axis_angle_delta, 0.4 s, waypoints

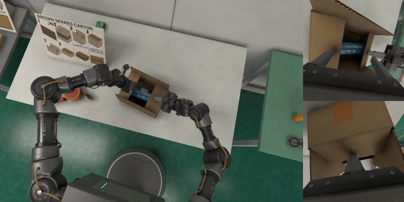R 596 12 140, 13 81 -57, -99 16 0, 0. L 609 126 180, 15 -50 -86, -14 -87 48, 110. Base. Camera 337 -48 1271, 20 7 -98, 31 -95 0

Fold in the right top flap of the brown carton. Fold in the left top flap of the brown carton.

right position: -0.1 -0.7 -2.1; rotation: -0.83 0.52 -0.20 0.3
left position: -0.3 -2.0 -3.8; rotation: 0.99 -0.16 0.00 15.6
base: 0.0 0.0 0.0
